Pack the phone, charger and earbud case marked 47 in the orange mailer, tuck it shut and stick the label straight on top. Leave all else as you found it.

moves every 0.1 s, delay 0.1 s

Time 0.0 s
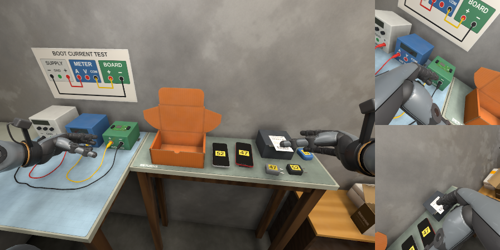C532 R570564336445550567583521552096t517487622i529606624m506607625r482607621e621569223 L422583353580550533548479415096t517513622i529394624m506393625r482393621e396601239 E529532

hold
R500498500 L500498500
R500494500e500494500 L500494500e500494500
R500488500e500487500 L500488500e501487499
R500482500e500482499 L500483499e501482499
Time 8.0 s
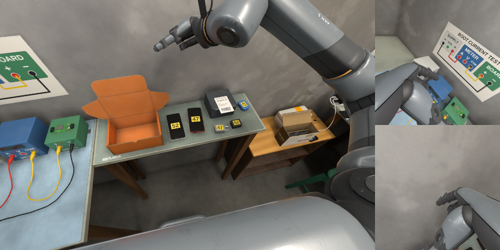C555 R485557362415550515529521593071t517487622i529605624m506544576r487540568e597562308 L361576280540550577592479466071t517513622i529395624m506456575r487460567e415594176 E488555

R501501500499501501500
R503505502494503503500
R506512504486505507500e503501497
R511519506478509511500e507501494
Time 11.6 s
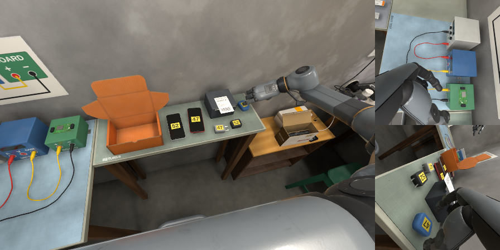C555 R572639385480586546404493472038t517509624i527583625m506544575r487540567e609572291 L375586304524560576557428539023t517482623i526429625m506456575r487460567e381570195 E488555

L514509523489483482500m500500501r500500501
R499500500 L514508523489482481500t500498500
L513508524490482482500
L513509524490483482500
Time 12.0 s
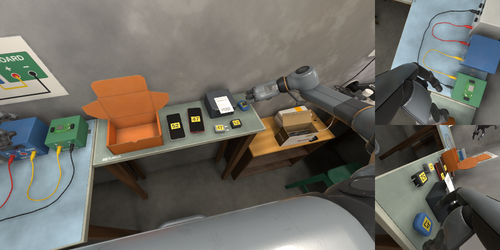C555 R573638385480587546404493472041t517507624i527585625m506544575r487540567e609572291 L380590314521566572523425562021t517480624i526428625m506456575r487460567e373560212 E488555

R500499500 L513509523490483482500
L513509523490483482500
L514509524490483482500
L515509525490483482500
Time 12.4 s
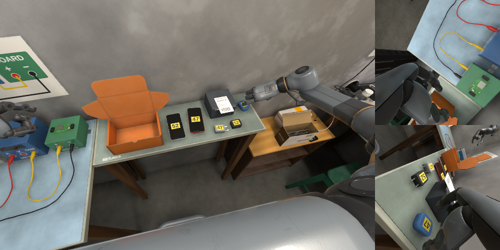C555 R572638385480587546404493472041t517507624i527585625m506544575r487540567e609572291 L385594324520572566485435575021t517480623i526428625m506456575r487460567e370558227 E488555

R501500500 L514509525490484482500
L514509524489484482500
L514509523489483482500
L513510523490482483500
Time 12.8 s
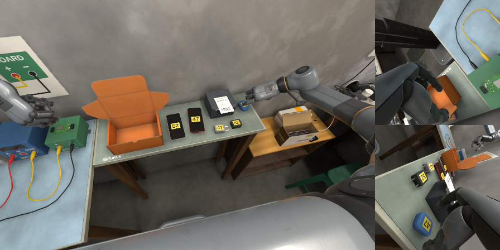C555 R573638385480587546404493472041t517507624i527585625m506544575r487540567e609572291 L392598335524576560450457575021t517480623i526428625m506456575r487460567e373567243 E488555

L512510522490482483500
L512508521490483483500
L511508520491485485500
R499500500 L508507516493488488500
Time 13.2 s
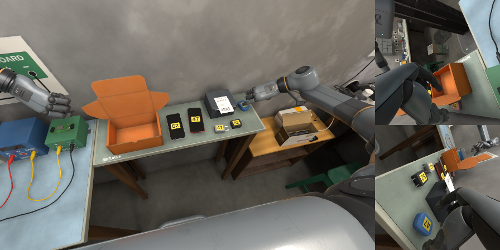C555 R573638385480587546404493472041t517507624i527585625m506544575r487540567e609572291 L397602344529579554424485563021t517480623i526428625m506456575r487460567e378574254 E488555

L505504510496492492500e507510508
L502502504498496496500
hold
hold
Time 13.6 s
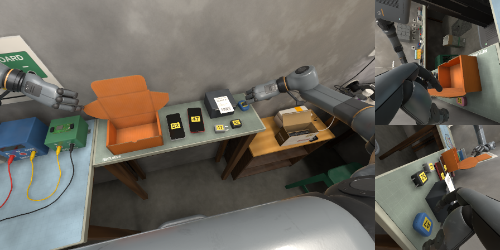C555 R572638385480587546404493472041t517507624i527585625m506544575r487540567e609572291 L400604349533579552415500553021t517480623i526428625m506456575r487460567e381578258 E488555

hold
R493508502500499500500
R487516505500498500500
R489518505
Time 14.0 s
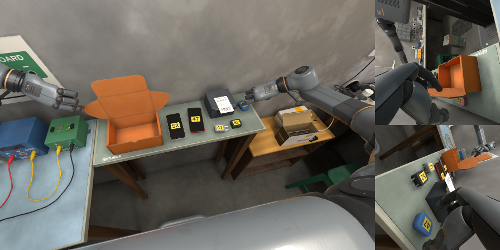C555 R571639386480586546404493471041t517507624i527585625m506544575r487540567e608573292 L400604349533579552415500553021t517480623i526428625m506456575r487460567e381578258 E488555

R494516504
R497515503
R500513502 L501499500
R501508501
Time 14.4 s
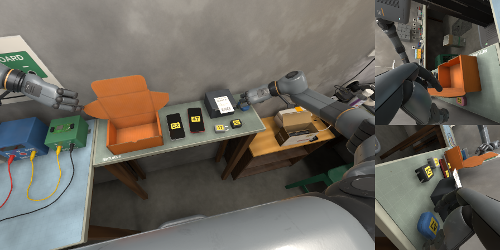C555 R568647388479587546405493470041t517507624i527585625m506544575r487540567e604578295 L400604349533579552415500553021t517480623i526428625m506456575r487460567e381578258 E488555

hold
hold
Ri500498500
Rt500505500i499492500
Rt500509500i499489500
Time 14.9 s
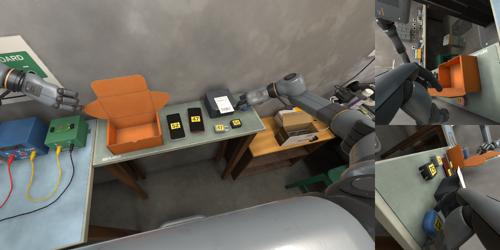C555 R568649388479586546405493470041t517507624i527584625m506544575r487540567e602579296 L400604349533579552415500553021t517480623i526428625m506456575r487460567e381578258 E488555

Ri499488500
Rt500507500i499488500
Rt500507500i500494500
R500500500t500497499
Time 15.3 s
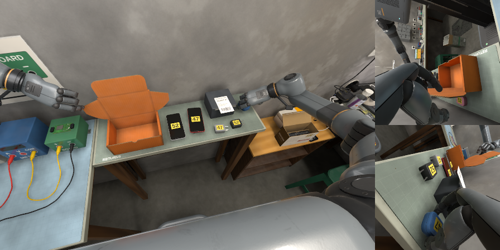C555 R568649388479586546405493470026t517515624i526571626m506544575r487540567e603579296 L400604349533579552415500553021t517480623i526428625m506456575r487460567e381578258 E488555

Rt500503499i499492498m500500498r500500498
Rt501510498i499487496m500500497r500500497
Rt501516498i499485496m500500497r500500497
Rt501513498i499489497m500500497r500500497
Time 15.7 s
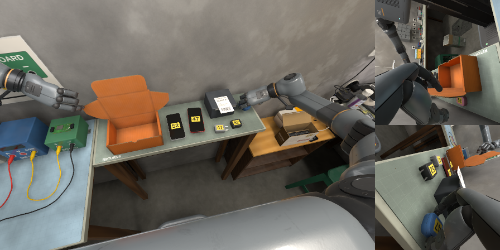C555 R568649388479587546405493470024t516515624i525568625m506544573r487540565e602579296 L400604349533579552415500553021t517480623i526428625m506456575r487460567e381578258 E488555

Rt502510499i499491498m500500497r500500497
Rt502508499i499493498m500500497r500500497
R499500500m500500497r500500497
Rt502508499m500500497r500500497
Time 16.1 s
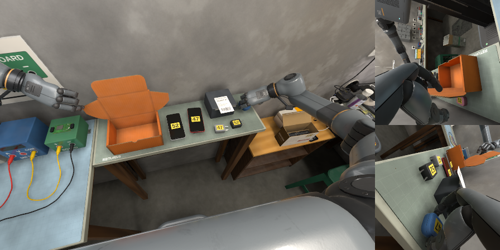C555 R568649388479586546405493470024t516515623i525568625m506544570r487540562e602579296 L400604349533579552415500553021t517480623i526428625m506456575r487460567e381578258 E488555

R500498500m500500497 L499500499
R501487497
R502474495500502500500i499492499m500501498r500501499
R503463494500507500500 L501499500
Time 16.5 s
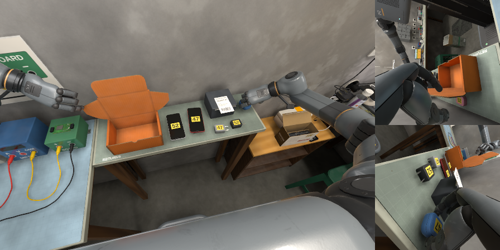C555 R568645387480587546405493471025t516515623i525568625m506544566r487540559e604578295 L400604349533579552415500553021t517480623i526428625m506456575r487460567e381578258 E488555

R499456493500512500500
R487459490500512500500t501509500i499491498m500500499r500501499
R473467487500510500500t502511499i499489497
R460481486t502513499i499488497m500500499r500501499
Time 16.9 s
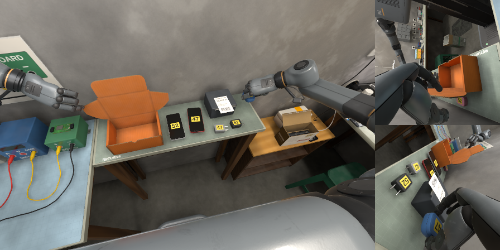C555 R565628384488587548401494486025t516515624i525568625m506545564r487542558e613566287 L400604349533579552415500553021t517480623i526428625m506456575r487460567e381578258 E488555

R453491485501501501500t502514498i499486496r500501499 L499501500
R451497484t502512499i499488497
R452498484t502508499i500492498
R451497484t502509499i499491498
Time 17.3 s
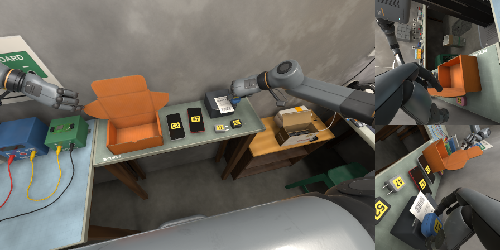C555 R545624377489586549401494489025t516515624i525568625m506545564r486543557e615561285 L400604349533579552415500553021t517480623i526428625m506456575r487460567e381578258 E488555

R452498483t502511499i499489497
R452498483t501509499i499491498 L500500500
R452497484t501511499i499490497
R452497484t502513499i499488497
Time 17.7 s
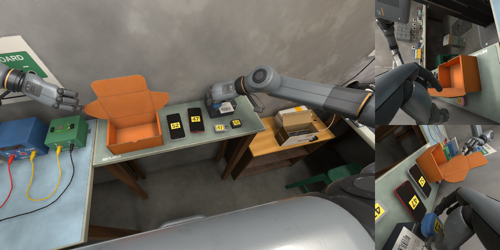C555 R524624369489587549401494489025t517515624i525568625m506545564r486543557e613560291 L400604349533579552415500553021t517480623i526428625m506456575r487460567e381578258 E488555

R451497483500499501500t502514498i499486496
R452497483t503516498i499485496
R451497483t503517497i499484495
R451497483
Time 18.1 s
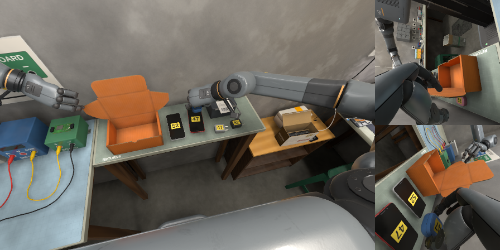C555 R503623362488586549401493488024t516515624i525568625m506545564r486543557e606559300 L400604349533579552415500553021t517480623i526428625m506456575r487460567e381578258 E488555

R451497483
R452498484
R451498484
R451500485e465511521
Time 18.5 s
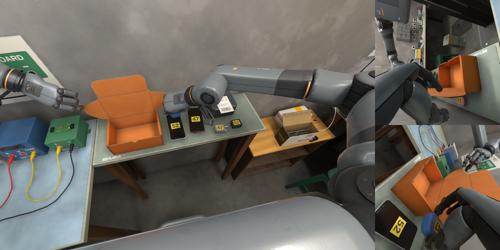C555 R481622355489586549401494488024t517516624i525568625m506545564r486543557e594560312 L400604349533579552415500553021t517480623i526428625m506456575r487460567e381578258 E488555

R451502487e462512519
R451505490
R452507491e459529508
R460508493500501501500e466535500
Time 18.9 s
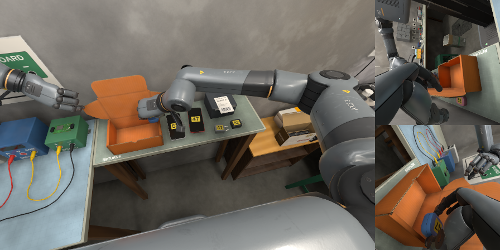C555 R460624350489586549401494488024t516516624i525568625m506545564r486543557e577566320 L400604349533579552415500553021t517480623i526428625m506456575r487460567e381578258 E488555

R471506495e475527497
R486503498
R497501499
Rt502511499i499488497m500500499
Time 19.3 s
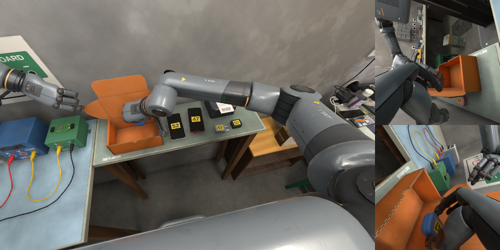C555 R449626348489587549401493489024t516516624i525568625m506545564r486543557e566576320 L400604349533579552415500553021t517480623i526428625m506456575r487460567e381578258 E488555

Rt502507499i499492498
hold
Rt502508499m500500501
R500506498e499509496
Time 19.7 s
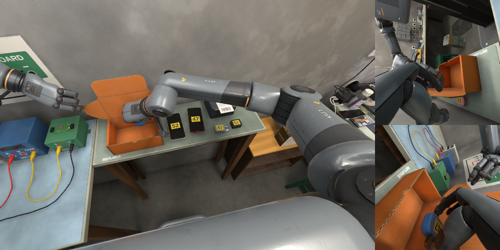C555 R449626348489586549401493489025t517515623i525568625m506545563r486543557e566577320 L400604349533579552415500553021t517480623i526428625m506456575r487460567e381578258 E488555

R500518495500502500500e499525488 L500499499
R501530494e498535482
R500535496500501500500e497529483
R500534499
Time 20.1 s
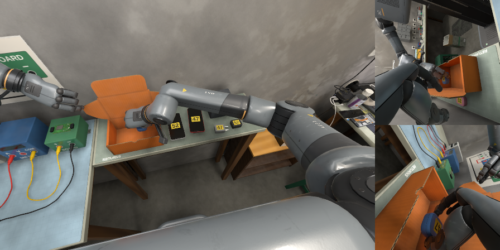C555 R449635346490587549401493491025t517515623i525568625m506545564r486543557e565585316 L400604349533579552415500553021t517480623i526428625m506456575r487460567e381577258 E488555

R500528499t501510499i499491498
R501522499t501509499i499492498
R501516500
R500511499t501504500i500496499e498508495
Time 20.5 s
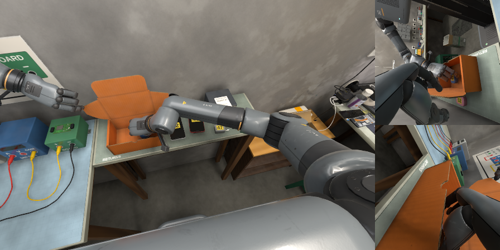C555 R449647346490587549401493491025t517515623i525568625m506545564r486543557e564592311 L400604349533579552415500553021t517480623i526428625m506456575r487460567e381578258 E488555

R500505499t501500500i500499500
Rt500499500i500501500
Rt500499500i500502500
Rt500498500i500503500
Rt500498500i500504500
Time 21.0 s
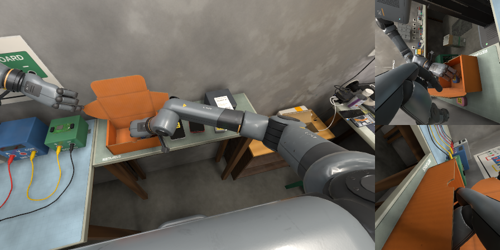C555 R449648346489586549401493491028t517512624i525569625m506545564r486543557e563594310 L400604349533579552415500553021t517480623i526428625m506456575r487460567e381578258 E488555

Rt500494500i501514500m500499504r500499504
Rt500496500i501515500m500499507r500499505
Rt500499500i501514499m500499507r500499505
Rt500503500i501508499m500500506r500499505
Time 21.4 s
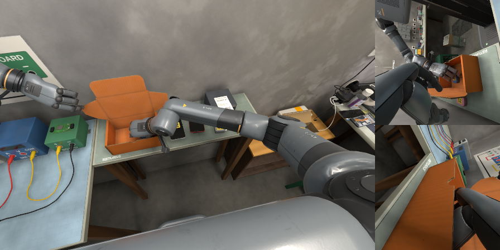C555 R449649346489587549401493491038t517508624i527581625m506544569r487542561e563594310 L400604349533579552415500553021t517480623i526428625m506456575r487460567e381578258 E488555

Rt500504500i500501500m500500505r500499505
Rt501508500i500492500m500500502r500499503
Rt501513499i499485499m500500497r500500499
R501500501t501516498i498483498r500500497 L501500501
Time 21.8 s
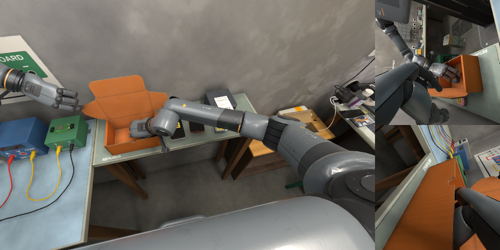C555 R449649346490587549401493491032t517513623i527581624m506543574r487540566e563594310 L400604349533579552415500553021t517480623i526428625m506456575r487460567e381578258 E488555

Ri499488499m500500497
Rt500491501i501507502m500500503r500500503 L500500500
R500500500t500489501i501509501
Rt500489501i501510501r500500503
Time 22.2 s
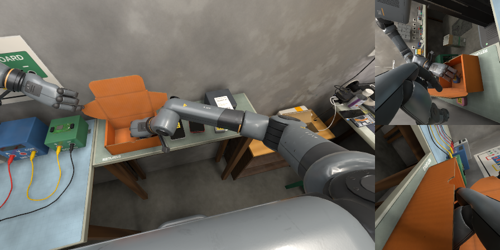C555 R450648347490587549401493491027t517516623i526576625m506543573r487540565e564594310 L400604349533579552415500553021t517480623i526428625m506456575r487460567e381578258 E488555

Rt500497500i501507500
Rt500501500
R500490500
R500476500i500501500
